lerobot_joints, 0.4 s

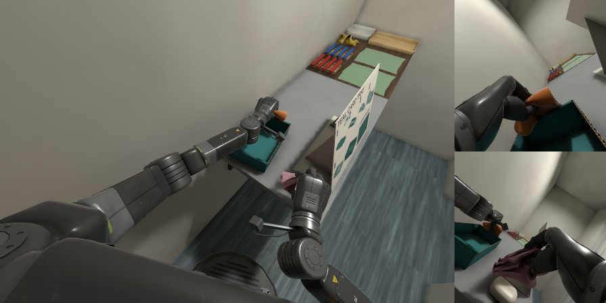R joints 0 29 -55 135 -62 -75 69, 370 -124 962, 74 -10 -67, 66 -9 74, 2, tips 12 40 123, 27 54 126, 3 59 127, -13 52 122, -27 51 109. L joints 49 3 -55 52 -45 -21 87, 710 -25 911, 68 -21 -70, -67 20 -71, 3, tips 18 -36 125, 21 -55 127, 3 -53 126, -12 -47 121, -28 -49 110. Torso joints 347. Base. Head 14 52. Camera 69 17 1431, 59 15 -80, 24 -97 0
{"right_j1.pos": -0.1, "right_j2.pos": 29.2, "right_j3.pos": -54.7, "right_j4.pos": 134.7, "right_j5.pos": -62.4, "right_j6.pos": -74.6, "right_j7.pos": 68.8, "right_grip.pos": 2, "right_thumb_x.pos": 11.9, "right_thumb_y.pos": 40.3, "right_thumb_z.pos": 123.3, "right_index_x.pos": 27.3, "right_index_y.pos": 54.4, "right_index_z.pos": 126.0, "right_middle_x.pos": 3.0, "right_middle_y.pos": 59.2, "right_middle_z.pos": 126.6, "right_ring_x.pos": -12.5, "right_ring_y.pos": 51.6, "right_ring_z.pos": 122.3, "right_little_x.pos": -27.0, "right_little_y.pos": 50.9, "right_little_z.pos": 109.4, "left_j1.pos": 49.0, "left_j2.pos": 3.2, "left_j3.pos": -55.1, "left_j4.pos": 51.8, "left_j5.pos": -44.6, "left_j6.pos": -20.7, "left_j7.pos": 86.9, "left_grip.pos": 3, "left_thumb_x.pos": 18.2, "left_thumb_y.pos": -36.3, "left_thumb_z.pos": 125.2, "left_index_x.pos": 20.9, "left_index_y.pos": -54.8, "left_index_z.pos": 126.9, "left_middle_x.pos": 2.6, "left_middle_y.pos": -53.0, "left_middle_z.pos": 126.4, "left_ring_x.pos": -12.4, "left_ring_y.pos": -47.5, "left_ring_z.pos": 121.4, "left_little_x.pos": -27.7, "left_little_y.pos": -48.7, "left_little_z.pos": 109.6, "t1.pos": 346.9, "forward.pos": 0.0, "left.pos": 0.0, "turn_left.pos": 0.0, "pan.pos": 14.1, "tilt.pos": 52.1}

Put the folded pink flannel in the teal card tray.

{"right_j1.pos": -0.1, "right_j2.pos": 29.2, "right_j3.pos": -54.7, "right_j4.pos": 134.7, "right_j5.pos": -62.5, "right_j6.pos": -74.7, "right_j7.pos": 68.7, "right_grip.pos": 0, "right_thumb_x.pos": 19.2, "right_thumb_y.pos": 73.0, "right_thumb_z.pos": 106.5, "right_index_x.pos": 19.3, "right_index_y.pos": 36.0, "right_index_z.pos": 116.8, "right_middle_x.pos": 5.0, "right_middle_y.pos": 46.8, "right_middle_z.pos": 121.0, "right_ring_x.pos": -12.8, "right_ring_y.pos": 49.7, "right_ring_z.pos": 121.6, "right_little_x.pos": -27.1, "right_little_y.pos": 51.3, "right_little_z.pos": 109.4, "left_j1.pos": 46.3, "left_j2.pos": 7.8, "left_j3.pos": -58.3, "left_j4.pos": 60.4, "left_j5.pos": -36.3, "left_j6.pos": -25.2, "left_j7.pos": 81.0, "left_grip.pos": 0, "left_thumb_x.pos": 19.7, "left_thumb_y.pos": -73.6, "left_thumb_z.pos": 106.3, "left_index_x.pos": 19.3, "left_index_y.pos": -30.5, "left_index_z.pos": 115.7, "left_middle_x.pos": 4.6, "left_middle_y.pos": -41.0, "left_middle_z.pos": 120.0, "left_ring_x.pos": -13.0, "left_ring_y.pos": -47.5, "left_ring_z.pos": 121.4, "left_little_x.pos": -27.8, "left_little_y.pos": -48.7, "left_little_z.pos": 109.6, "t1.pos": 346.9, "forward.pos": 0.0, "left.pos": 0.1, "turn_left.pos": 0.0, "pan.pos": 14.1, "tilt.pos": 52.1}
